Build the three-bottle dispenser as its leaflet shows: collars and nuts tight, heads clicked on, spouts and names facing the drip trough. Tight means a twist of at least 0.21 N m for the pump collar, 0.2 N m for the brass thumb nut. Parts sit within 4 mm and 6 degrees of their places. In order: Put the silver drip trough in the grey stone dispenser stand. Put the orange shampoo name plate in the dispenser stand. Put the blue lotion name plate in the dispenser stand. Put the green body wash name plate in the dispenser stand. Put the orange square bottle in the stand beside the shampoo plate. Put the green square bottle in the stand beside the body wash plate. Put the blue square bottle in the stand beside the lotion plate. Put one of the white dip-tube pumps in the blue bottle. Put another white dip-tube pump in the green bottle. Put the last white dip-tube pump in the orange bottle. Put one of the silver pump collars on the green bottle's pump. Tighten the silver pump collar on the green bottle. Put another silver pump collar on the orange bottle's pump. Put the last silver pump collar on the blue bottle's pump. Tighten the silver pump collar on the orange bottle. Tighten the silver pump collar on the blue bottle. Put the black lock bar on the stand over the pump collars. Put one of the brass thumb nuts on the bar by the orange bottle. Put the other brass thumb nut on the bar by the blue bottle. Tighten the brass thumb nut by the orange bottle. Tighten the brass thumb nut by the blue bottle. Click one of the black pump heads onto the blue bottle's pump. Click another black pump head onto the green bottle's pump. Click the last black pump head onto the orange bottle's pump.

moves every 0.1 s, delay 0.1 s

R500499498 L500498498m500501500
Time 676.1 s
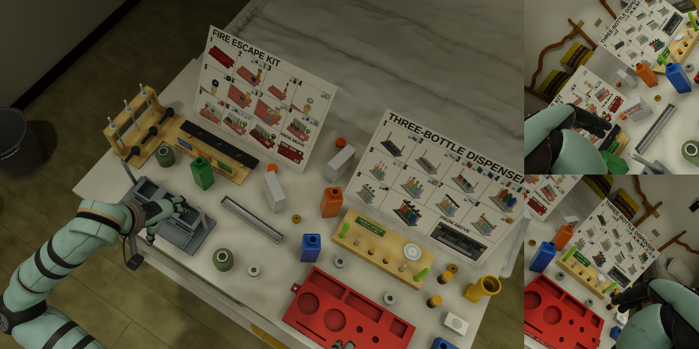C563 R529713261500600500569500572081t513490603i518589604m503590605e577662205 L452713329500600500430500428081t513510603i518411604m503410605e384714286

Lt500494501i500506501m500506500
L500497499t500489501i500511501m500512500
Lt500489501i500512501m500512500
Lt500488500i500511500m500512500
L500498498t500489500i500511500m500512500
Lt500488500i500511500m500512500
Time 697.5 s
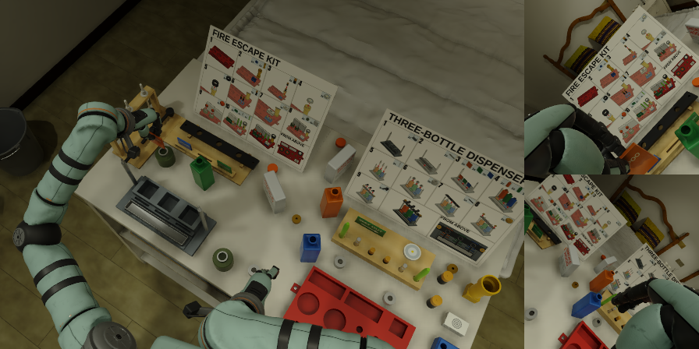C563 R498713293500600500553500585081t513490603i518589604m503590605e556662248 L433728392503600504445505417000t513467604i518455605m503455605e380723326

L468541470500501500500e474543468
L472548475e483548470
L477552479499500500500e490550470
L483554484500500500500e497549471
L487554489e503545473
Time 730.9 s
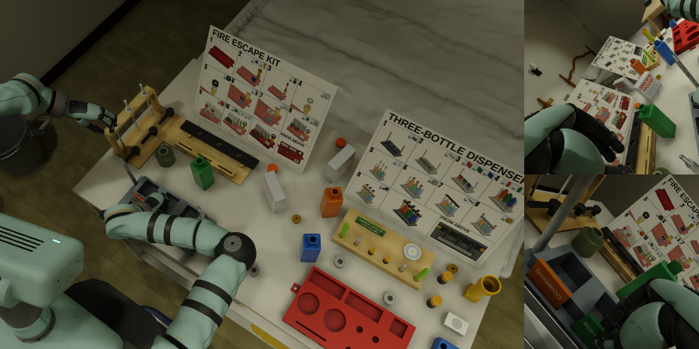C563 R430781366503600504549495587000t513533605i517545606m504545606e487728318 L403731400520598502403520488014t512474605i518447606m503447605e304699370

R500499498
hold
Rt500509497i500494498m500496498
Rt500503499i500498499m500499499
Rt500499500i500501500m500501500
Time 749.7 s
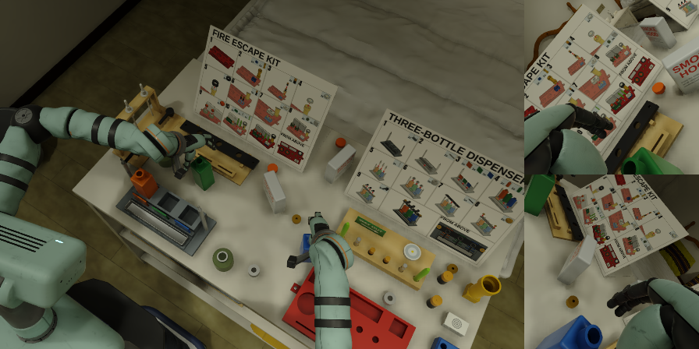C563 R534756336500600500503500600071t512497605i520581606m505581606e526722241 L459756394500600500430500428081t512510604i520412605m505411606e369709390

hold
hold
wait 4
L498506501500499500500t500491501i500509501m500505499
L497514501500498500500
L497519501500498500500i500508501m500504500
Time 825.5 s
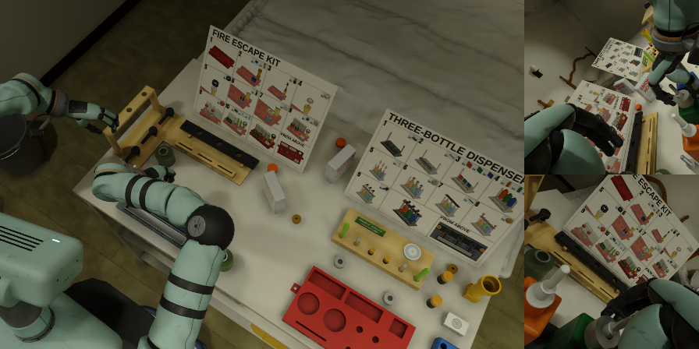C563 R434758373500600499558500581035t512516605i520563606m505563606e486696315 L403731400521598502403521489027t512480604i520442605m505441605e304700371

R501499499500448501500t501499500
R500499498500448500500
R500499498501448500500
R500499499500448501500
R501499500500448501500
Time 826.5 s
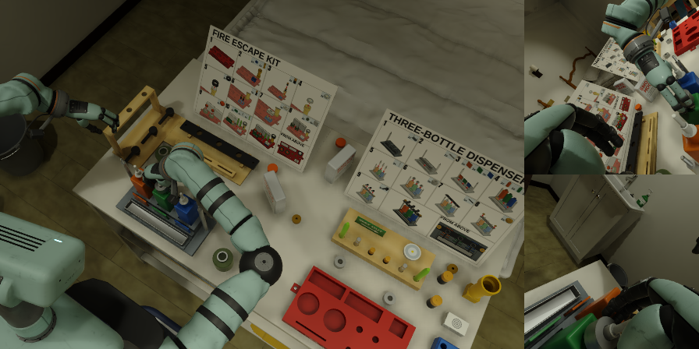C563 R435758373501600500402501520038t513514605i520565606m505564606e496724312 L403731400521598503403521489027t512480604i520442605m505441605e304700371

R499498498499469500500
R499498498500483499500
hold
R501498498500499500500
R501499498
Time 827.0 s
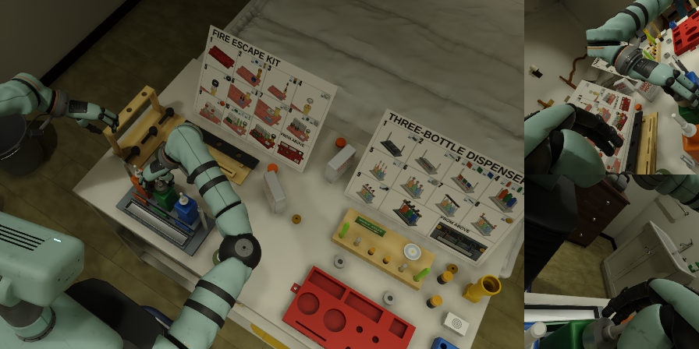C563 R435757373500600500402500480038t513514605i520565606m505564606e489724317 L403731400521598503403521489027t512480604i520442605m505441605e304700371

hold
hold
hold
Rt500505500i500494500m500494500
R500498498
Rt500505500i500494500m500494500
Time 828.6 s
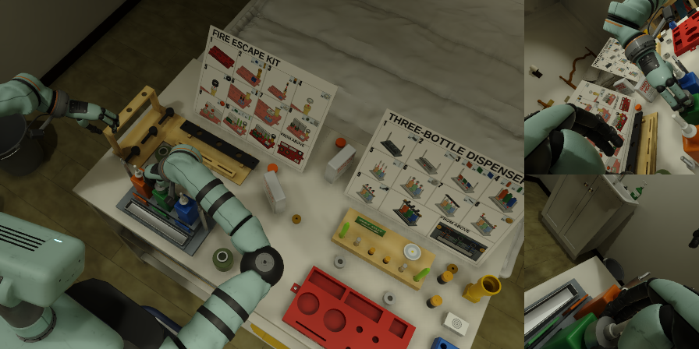C563 R435758373501600500416501554024t512520604i520557605m506557605e502720308 L403731400521598502403521489027t512480604i520442605m505441605e304700371

R500498498501552500500
R500498498501553500500
R500498499501553500500
R500498499501553500500
R500498499501553499500
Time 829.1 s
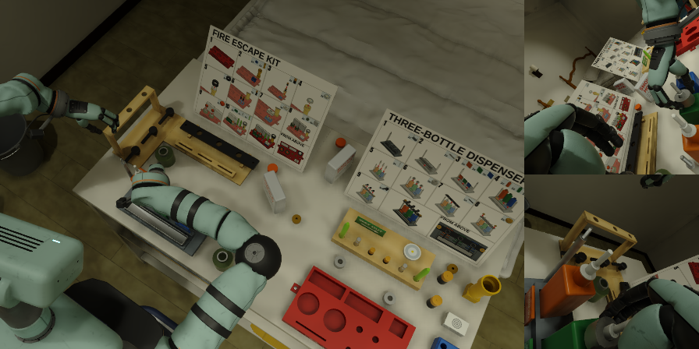C563 R435758373499600499510501600024t512520604i520557605m506557605e494701312 L403731400521598502403521489027t512480604i520442605m505441605e304700371

R500498499500553498500
R500498498500552499500
R500498498500543499500
R500498498500532498500
R501498498500518499500
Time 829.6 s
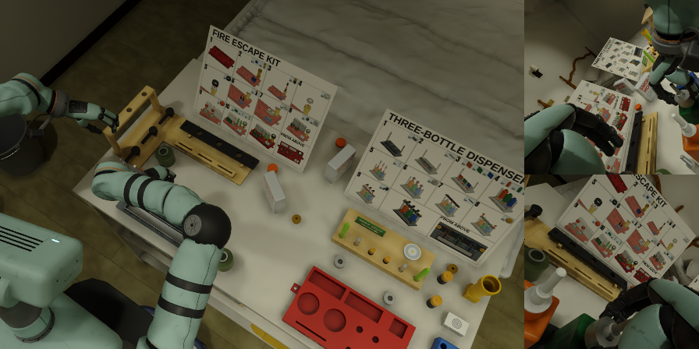C563 R435758373499600500584501554024t512520604i520557605m506557605e470687319 L403731400521598503403521489027t512480604i520442605m505441605e304700371

Rt505521494m499490497
hold
R500498499500500499500
hold
hold
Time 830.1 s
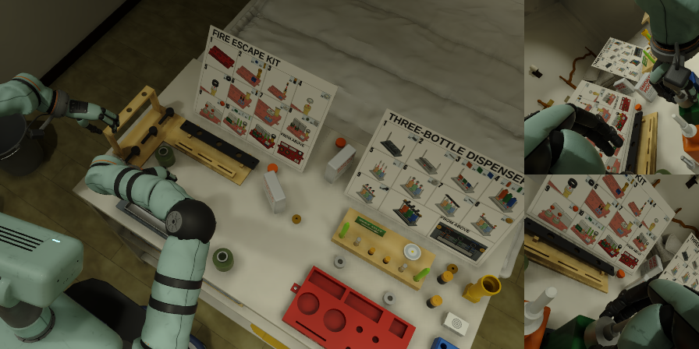C563 R435758373500600500589500545024t514520604i520557605m505556605e468687319 L403731400521598503403521489027t512480604i520442605m505441605e304700371

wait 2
Rt501511498i499494499m500495499
Rt499500500i500499500m500500501
R500498498500499500500t500499500i500501500m500501500
R500498498500496500500t500499500i500502500m500502500
R500499499500487500500t500499500i500502500m500502499
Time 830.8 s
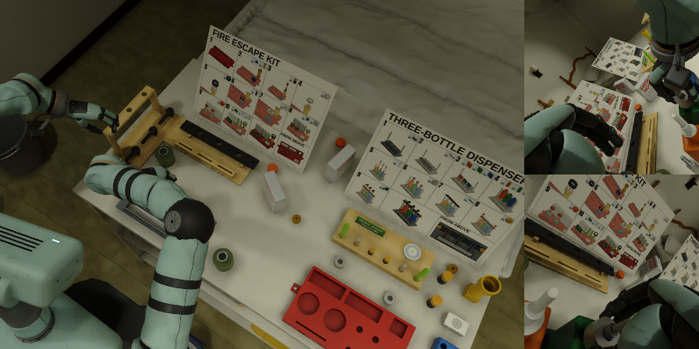C563 R435758373501600500588500547028t513518605i520558606m505558606e469687319 L403731400521598502403521489027t512480604i520442605m505441605e304700371

R501499499500475501500t500498500i500503500m500503500
R501499498500462501500t500495500i500505500m500506500
R501498498500453500500t500496500m500505500
R501498498500449500500t499498500
R500499499500448501500
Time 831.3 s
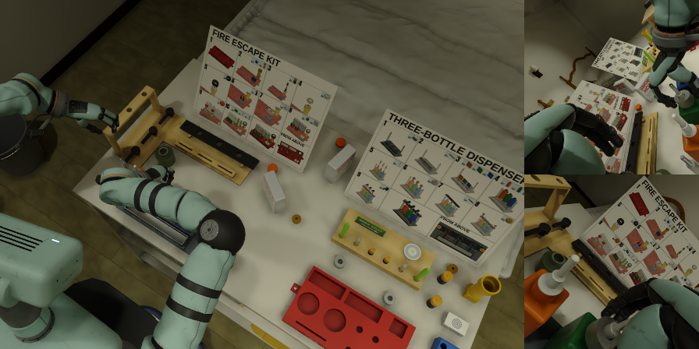C563 R435758373501600499550500586037t513514605i520563606m505563606e485694315 L403731400521598502403521489027t512480604i520442605m505441605e304700371

R500499499500448501500
R500499499500448501500
R500499499500447501500
R501498499500447501500
R501499499500448502500
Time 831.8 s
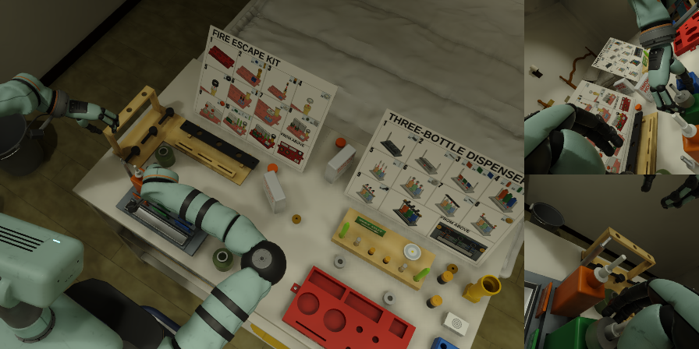C563 R435758373502600499454502589038t513514605i520564606m505564606e502712306 L403731400521598503403521489027t512480604i520442605m505441605e304700371

R500499499500448502500
R499498499499448501500
R499498499499450501500
R499498498500458501500
R499498498500468500500
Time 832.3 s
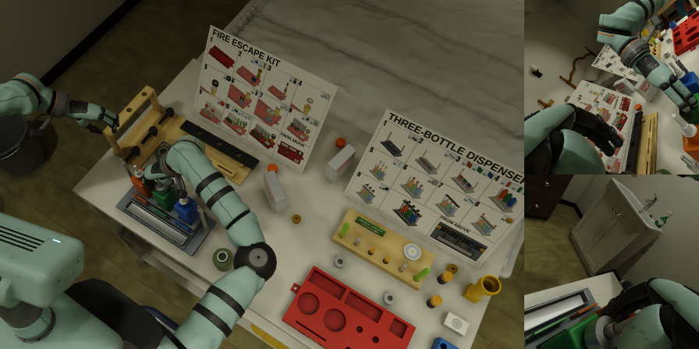C563 R435758373500600500400500503038t513514605i520564606m505564606e493724314 L403731400521598503403521489027t512480604i520442605m505441605e304700371

R499498498500482500500
hold
hold
R501499498t500504500i500496500m500497500
Rt500506500i500493500m500494500
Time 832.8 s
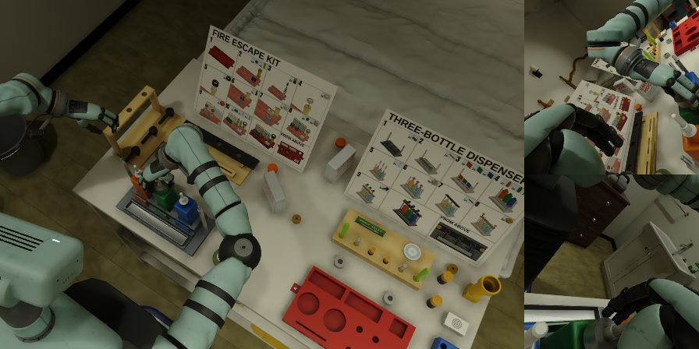C563 R435758373500600500402500480038t513514605i520564606m505564606e489723316 L403731400521598503403521489027t512480604i520442605m505441605e304700371

Rt500506500
Rt500505500i500493500m501494500
Rt500500499i500497500m501494500
R500498498500502500500t500504499i499496499m500498499
R501498498500512499500t501513497i499494498m500496498
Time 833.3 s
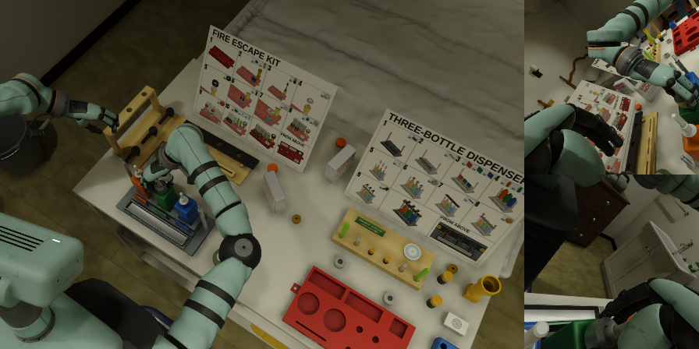C563 R435758373500600500402500481028t513518605i521557606m506558606e489723316 L403731400521598502403521489027t512480604i520442605m505441605e304700371

R501499499500525499500t502521495i499491497m499493497
R500499498500538500500t502523494i499490497m499491497
R500498498500548500500t503521494m499490496
R501498499501552500500i498490497
R500499499501552501500
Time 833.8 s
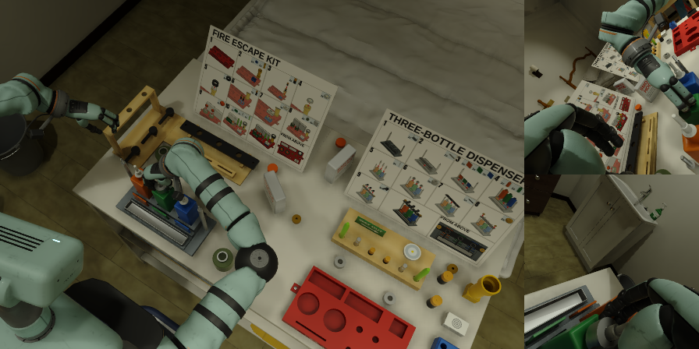C563 R435758373502600499407502536024t511520604i521556605m505558605e499722309 L403731400521598502403521489027t512480604i520442605m505441605e304700371

R500498498501552501500t504521494e506474494
R500498498501553500500
R500498499501553500500
R500498499501552500500
R500498499501553499500
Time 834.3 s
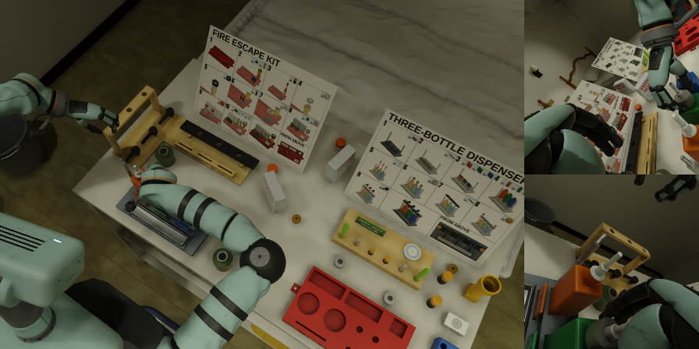C563 R435758373500600499480501598024t512520604i520556605m505557605e500706308 L403731400521598502403521489027t512480604i520442605m505441605e304700371

R500498498501553499500
R500498498500553499500
R501498499500551499500
R501498499500543498500
R500498498500532498500
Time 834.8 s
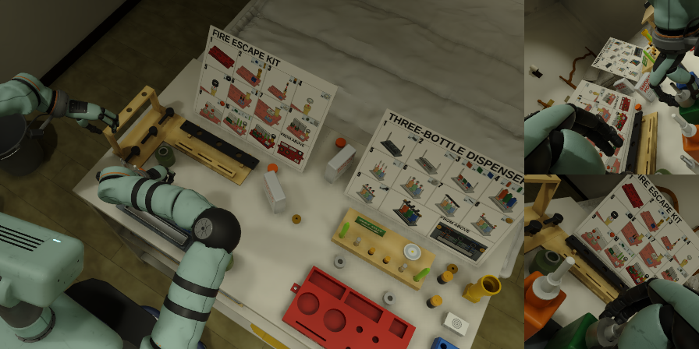C563 R435758373499600500577501564024t512520604i520556605m505557605e472687318 L403731400521598502403521489027t512480604i520442605m505441605e304700371

R500498498500517499500
hold
hold
hold
Rt502516496i499492498m500493498
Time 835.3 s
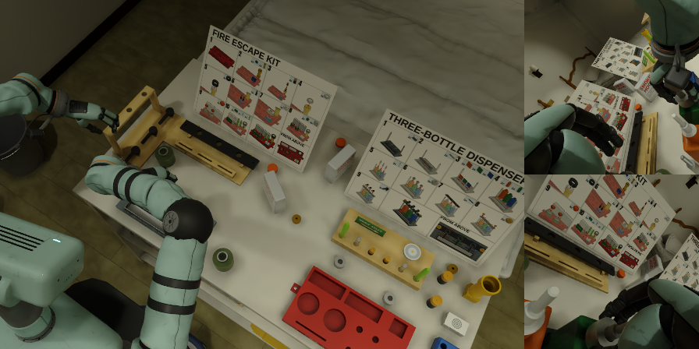C563 R435758373500600500589500546024t512520604i520556605m505557605e467686319 L403731400521598503403521489027t512480604i520442605m505441605e304700371

Rt501506499i500497499m500498499
Rt500499500i500501500m500501500
R501498498500497500500t500499500i500501500m500501500
R501498498500487500500t500498500i500502500m500502500
R500498499500475500500t500498500i500502500m500502500
R500499499500462500500t500495500i500506500m500505500
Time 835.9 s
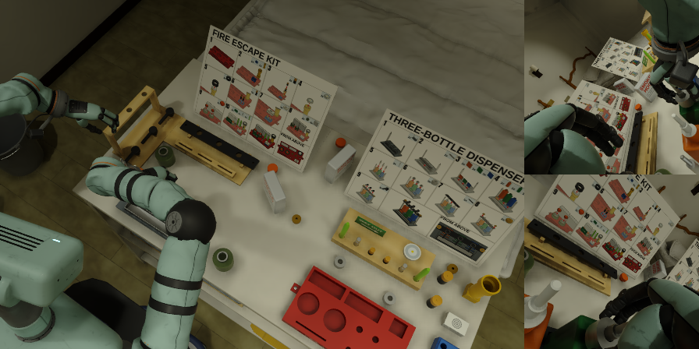C563 R435758373501600499581500558029t512517605i521559605m505560605e473687318 L403731400521598502403521489027t512480604i520442605m505441605e304700371

R501499498500452501500t500496500i499505500m500504500
R501499498500449501500t500498500
R501499499500448501500
R500499499500448501500
R500499499500448501500
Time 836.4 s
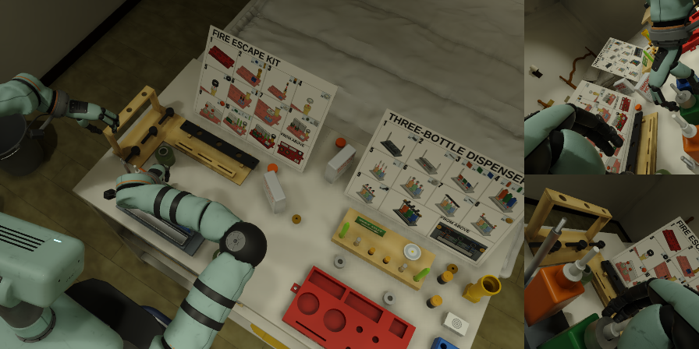C563 R435758373501600499513501599038t512514605i520564606m505564605e494701311 L403731400521598503403521489027t512480604i520442605m505441605e304700371

R501499498500448501500
R501499499500448501500
R500499499500448501500
R500498499500448502500
R500498499499448502500
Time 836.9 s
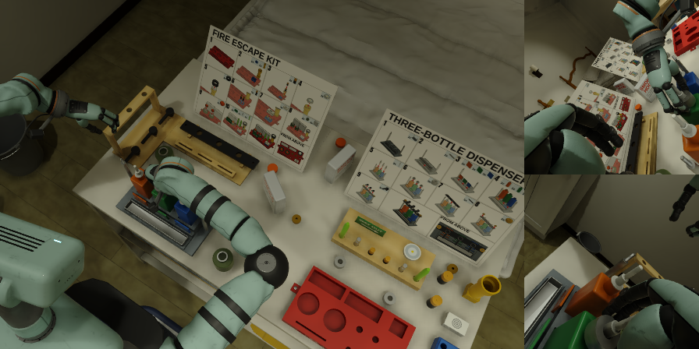C563 R435758373502600500418502556038t512514605i520564605m505564605e502719308 L403731400521598503403521489027t512480604i520442605m505441605e304700371

R499499499499449501500
R499499498499457501500
R499498498499468501500
R499498498500483500500
hold
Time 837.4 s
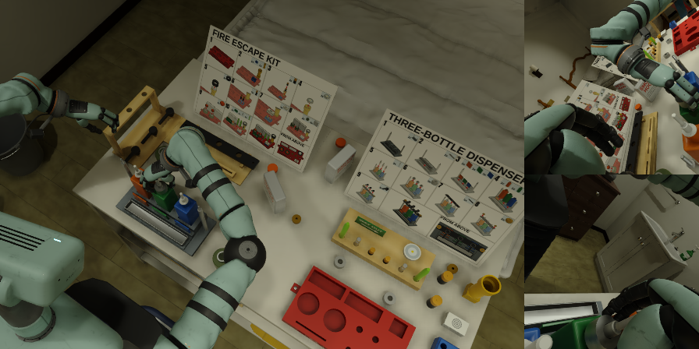C563 R435758373500600500401500485038t512514605i520564605m505564605e491723316 L403731400521598503403521489027t512480604i520442605m505441605e304700371

hold
hold
Rt501504500i500497500m501497500
Rt501507500i500494500m501495500
Rm500495500
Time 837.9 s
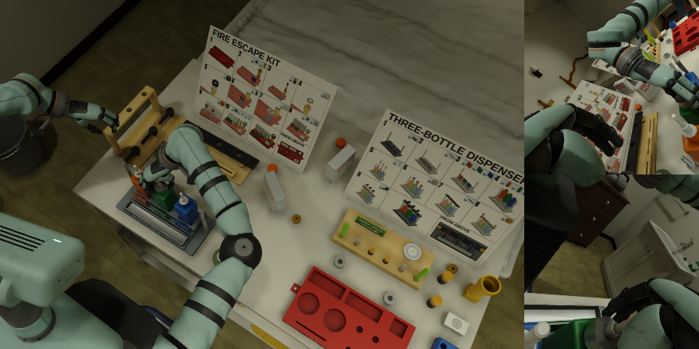C563 R435758373500600500402500481037t512515605i520564605m505564605e490723316 L403731400521598503403521489027t512480604i520442605m505441605e304700371

Rt500505500i500494500m500495500
Rt499500500i500499500m500495500
R501498498500502500500m500495500
R501498499500512500500t500506499i500496499m500498499
R500499499500525500500t501515496i499492498m500496498
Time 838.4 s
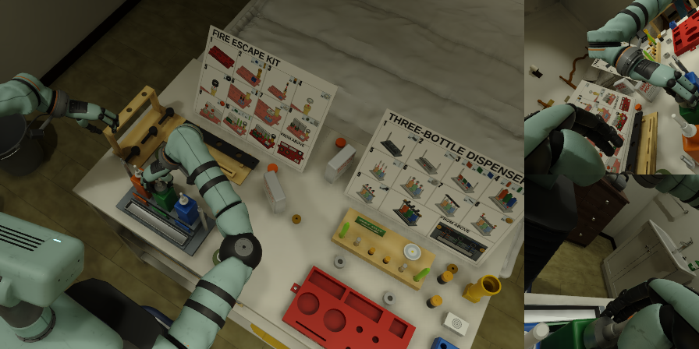C563 R435758373500600500402500482028t512517605i520559606m506557606e490723316 L403731400521598502403521489027t512480604i520442605m505441605e304700371

R501499498500538500500t502518495i499492498m500495497
R501499498501548500500t503519495i499492498m499493497
R500499498501552500500t504519495i499490498m499491497
R500498498501552500500t504521494i498489497
R500498499501552500500m500491497
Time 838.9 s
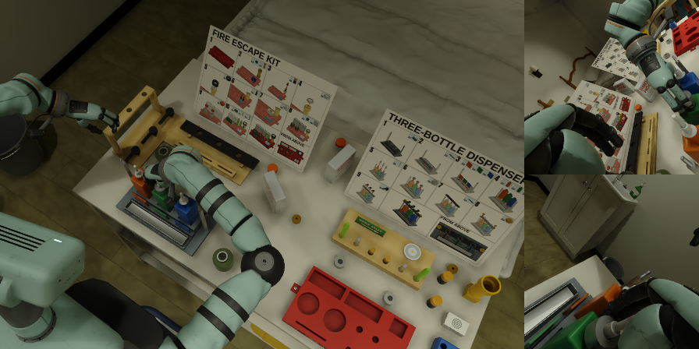C563 R435758373501600499416501554025t512520604i520558605m505558605e502718307 L403731400521598502403521489027t512480604i520442605m505441605e304700371

R500499499500552500500
R500499498500553500500
R500498498501553500500
R500498499501553499500
R500499499501553499500
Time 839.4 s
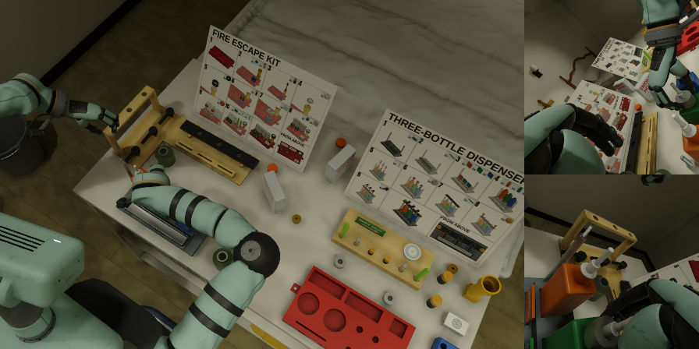C563 R435758373499600499511501599025t512520604i520558605m506557605e492697311 L403731400521598502403521489027t512480604i520442605m505441605e304700371

R500499499501553498500
R500498499500551498500
R500498499500543498500
R500498498500532499500
R501498498500518499500t507521494
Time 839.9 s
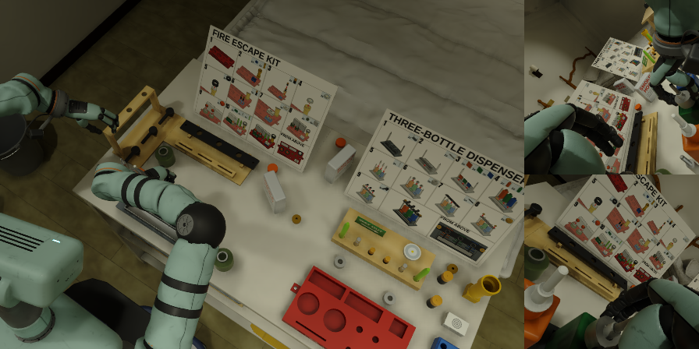C563 R435759373500600500584500554024t509521604i520557605m506558605e468685318 L403731400521598503403521489027t512480604i520442605m505441605e304700371

hold
Rt510521494m499489496
hold
R500498499500499500500t509516496i499492498m499492497
R500498499500495500500t503505499i500497499m500497499
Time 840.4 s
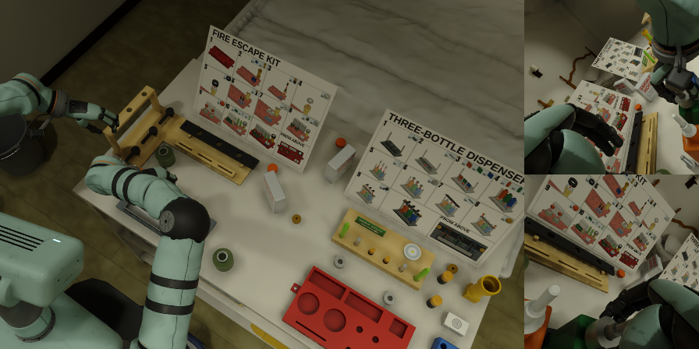C563 R435759373500600500589500545024t509521604i520557605m506558605e466684318 L403731400521598503403521489027t512480604i520442605m505441605e304700371

R501498498500490500500t499500500i500501500m500501500
R501498498500487500500t499499500
R500499498500487500500t499499500i499502500m500502500e515510500
R500498499500487500500t500498500i500502500m500503500
R501498499500486500500t500494500i500506500m500506500
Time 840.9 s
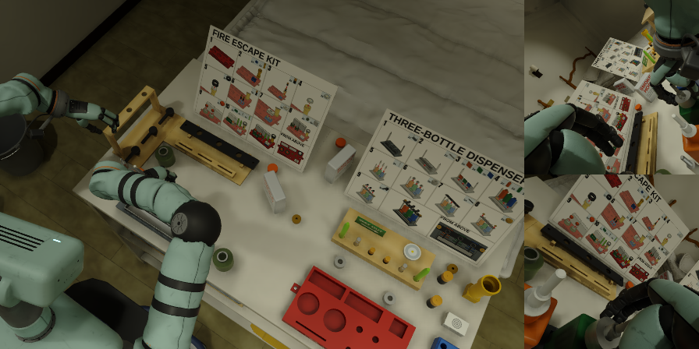C563 R435759373501600500577500563029t508518604i520559605m506560605e474687317 L403731400521598502403521489027t512480604i520442605m505441605e304700371

R500499499500483500500t502495500i500505500m500504500
R500499499500480501500t503497500i500503500
R501499498500481501500t503500500
R501499498500486500500t503501500
R500499499500492500500
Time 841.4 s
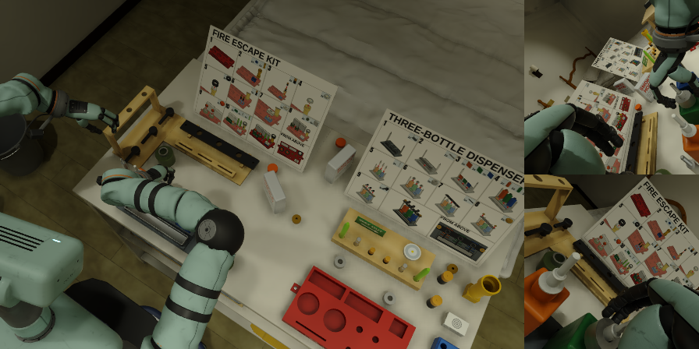C563 R435758373500600500554500584038t511514604i520564605m506565605e483691315 L403731400521598502403521489027t512480604i520442605m505441605e304700371

R499498499
hold
hold
Rt500503500i500497500m500497500
R501499498t500505500i500495500m500495500
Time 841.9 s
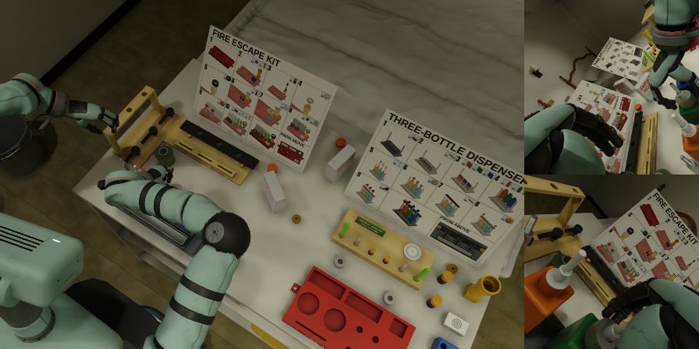C563 R435758373501600499548500588037t512514604i520564605m506564605e484693315 L403731400521598502403521489027t512480604i520442605m505441605e304700371

Ri500495500m500494500
Rt500504500i500495500m500494500
Rt500504500i500495500m500494500
R500498499501501500500t500499500i500495500m500499500
R500498499501503500500t500506499i499497500m499497499
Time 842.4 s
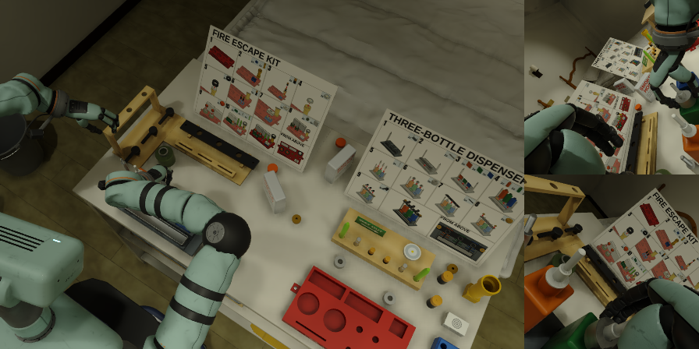C563 R435758373501600500549500587027t513518605i520557606m506558606e484693315 L403731400521598502403521489027t512480604i520442605m505441605e304700371

R500499498500506500500t502518495i499493497m499492496
R500499498500509500500t503529490i498489496m499487494
R500498499500511500500t502523493i499491497m500489496
R500498499500512500500i498490497m500489496
R500498498500512500500t503522493i498489497
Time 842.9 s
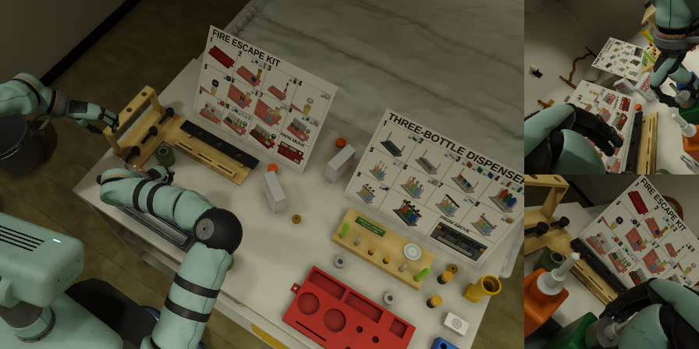C563 R435759373500600500563500577024t511520604i520556605m506557605e479690316 L403731400521598502403521489027t512480604i520442605m505441605e304700371

R501498498500512500500t505524492i498488497m499487495
R500498498500512500500t506527490i498487496m499486494
R501498498500513500500t508530489i498486496m499484494
R501498498500513500500
R501498498501513500500t511530488i497487495m499484493
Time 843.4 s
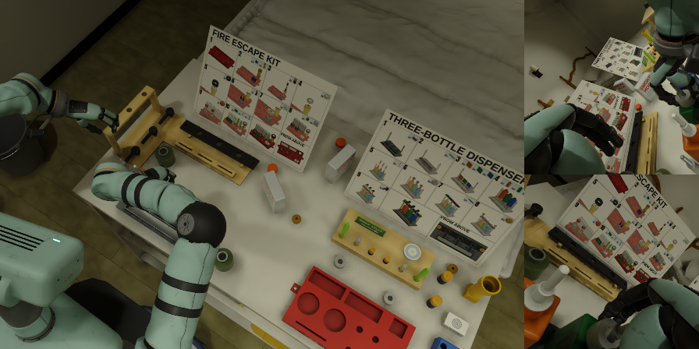C563 R435759373500600500579500561023t507521604i521554605m506557605e472686318 L403731400521598502403521489027t512480604i520442605m505441605e304700371

R500498498501512500500
R500498498500510500500
R501498498500508500500t514530488m499483493
R501498498500505500500
hold
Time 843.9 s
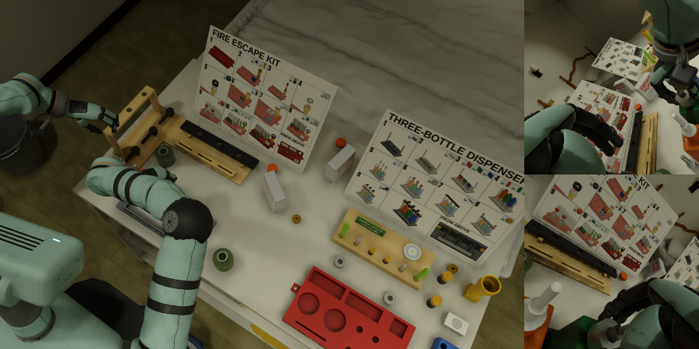C563 R435759373500600500588500548022t505521604i521554605m506558605e468685318 L403731400521598502403521489027t512480604i520442605m505441605e304700371

Rt517530488
hold
R501498498500500500500t513524493i497490497m498487495
R501498498500495500500t504508499i499496499m499495499
R501498498500490500500t499500500i500501500m500501500
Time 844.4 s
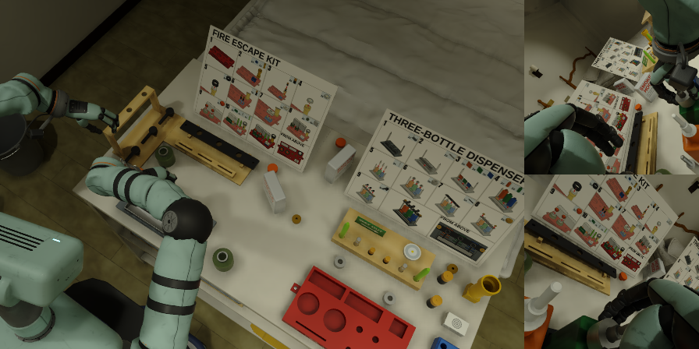C563 R435759373500600500586500551023t506520604i521555605m506558606e468685318 L403731400521598502403521489027t512480604i520442605m505441605e304700371

R501498498500488500500t499499500i500501500
R500499498500488500500t500499500i500502500m501502500e514510500
R500499499500488500500t500498500i500502500m501502500
R500498499500487500500t501495500i500506500m500505500
R500498499500483500500t504494500i499508500m499506499
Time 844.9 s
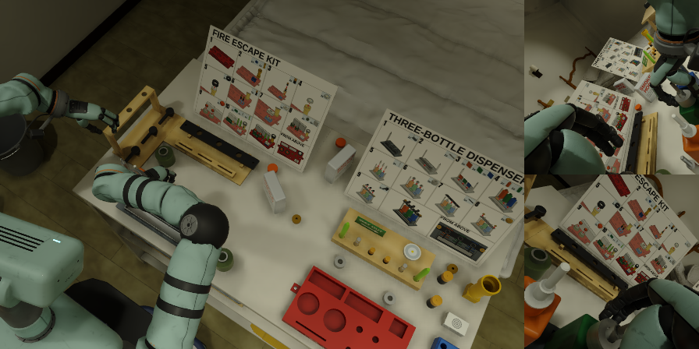C563 R435758373501600500571499571031t505517604i521558605m507562606e476688317 L403731400521598502403521489027t512480604i520442605m505441605e304700371

R500499498500480501500t505497500i499506500m499503499
R501499498500483501500t505499500
R501499499500487500500t504501500
R500499499500493500500
hold
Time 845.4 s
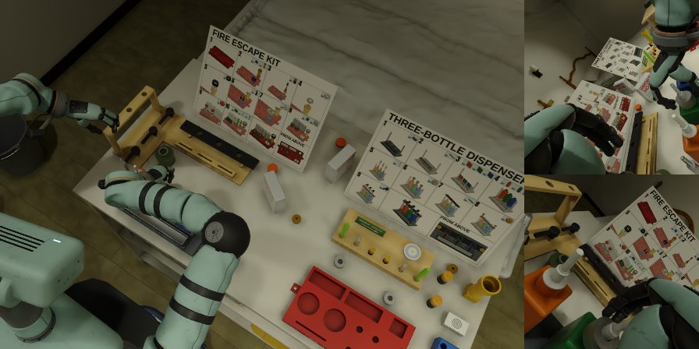C563 R435759373500600500549500587038t511514604i520564605m506565605e484693315 L403731400521598502403521489027t512480604i520442605m505441605e304700371

hold
hold
Rt501502500i500498500m499498500
Rt500505500i500495500m499496500
Rm500496500
Rt500504500i500496500m500496500
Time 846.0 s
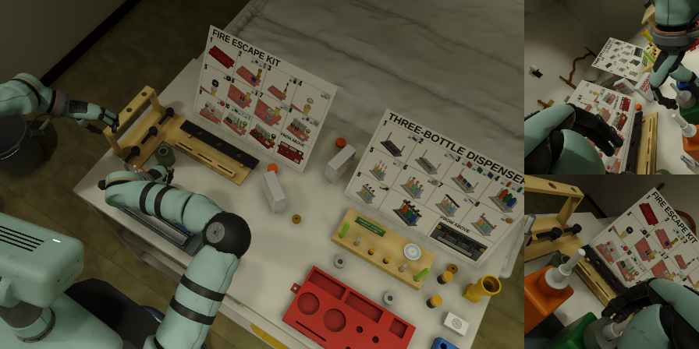C563 R435759373500600500549500587033t513517604i520561605m505562605e485693315 L403731400521598503403521489027t512480604i520442605m505441605e304700371

Rt500504500i500496500m500496500
Rt500499500i500496500m500496500
R500498498500503500500i500501500m500496500
R501498498500506500500t501511498i499496499m500497499
R500498499501509500500t502524493i498491497m500493497
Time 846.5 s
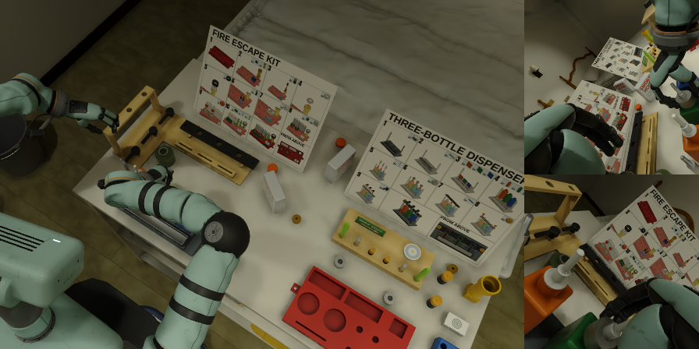C563 R435759373500600500553500585028t512518604i520558605m505558605e483692315 L403731400521598502403521489027t512480604i520442605m505441605e304700371

R500498499501511500500t503528491i498488497m500490496
R500498499500512500500t503525492i498488497
R500498498500512500500t504525491i498486496m499486495
R501498498500512500500t505528489i498485495m499485494
R500498498500512500500t507529489
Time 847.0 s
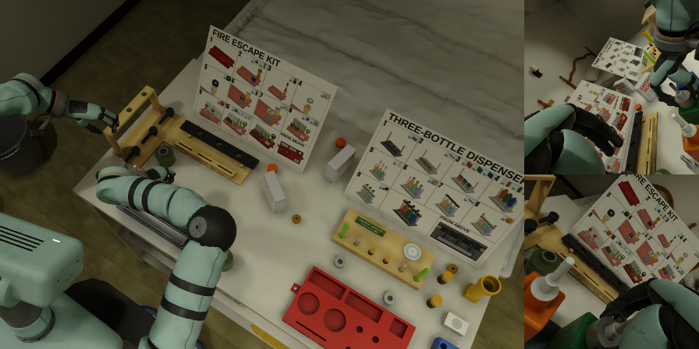C563 R435759373500600500569500573024t510521604i520557605m505558605e478689317 L403731400521598502403521489027t512480604i520442605m505441605e304700371

R501498499500513500500
R501498499500513500500
R500498498500512500500
R500498498500512500500t512529489i497487496
R501498498500511500500
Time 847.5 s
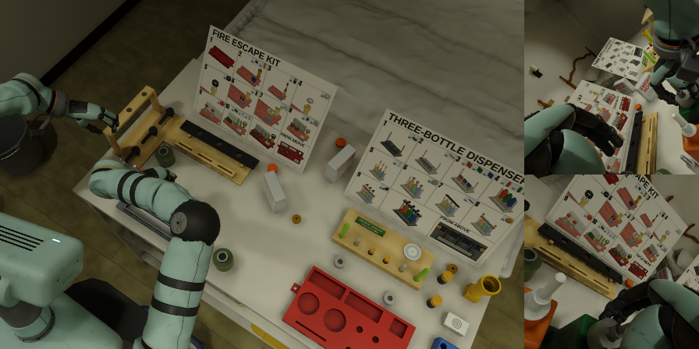C563 R435759373500600500583500555023t505522603i521555604m506558605e471686318 L403731400521598502403521489027t512480604i520442605m505441605e304700371

R501498498500508500500t516529489m498484494
hold
R501498497500502500500
Rt518529488
R501498498
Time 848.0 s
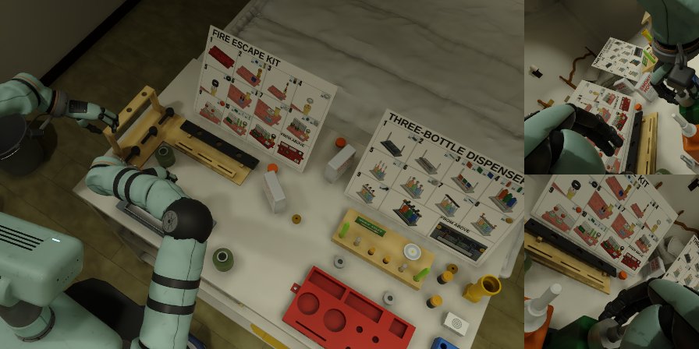C563 R435759373500600500588500547022t505522603i521555605m504558605e467685318 L403731400521598502403521489027t512480604i520442605m505441605e304700371

R501498498500500500500t513523492i498491497m500488495
R501498498500495500500t504508499i499497499m500496499
R501498498500490500500t498500500i500500499m500501500
R501498498500488500500t498499500i500501500m500501500
R501499498500488500500t499499500i500502500m500502500e514510500
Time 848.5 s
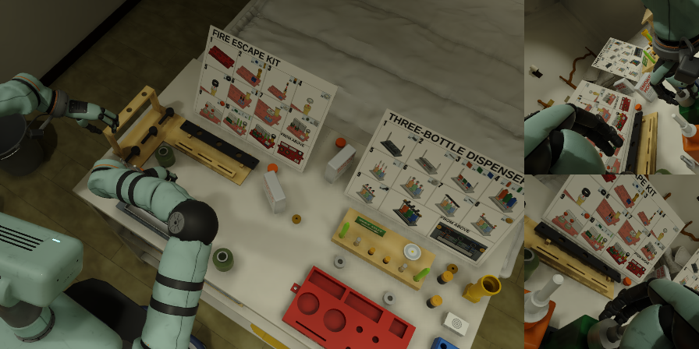C563 R435758373500600500582500557026t506520604i521556604m504560605e470685318 L403731400521598503403521489027t512480604i520442605m505441605e304700371

R500499499500493500500t500498499i500502500m500502499
Rt501494499i500506500m500505499
Rt504494500i499507500m501505500
Rt506496501i499505501m501503501
R501498498m501500500
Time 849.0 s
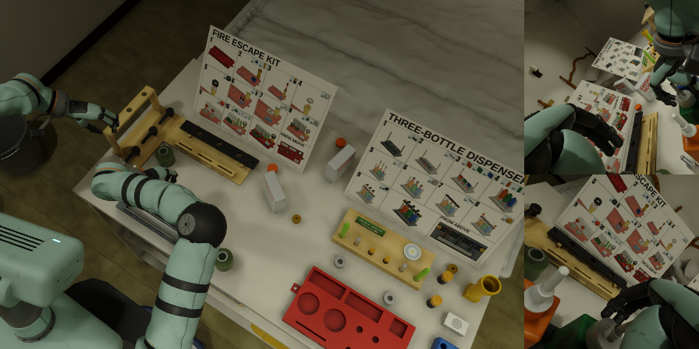C563 R435759373500600500577500564037t507514603i521563605m505565605e474688318 L403731400521598502403521489027t512480604i520442605m505441605e304700371

Rt504500501m500499500
Rm500499500
R500497498t501498500i500503500m500502500
R500488498t501496500i500505500m500504500
R500476499
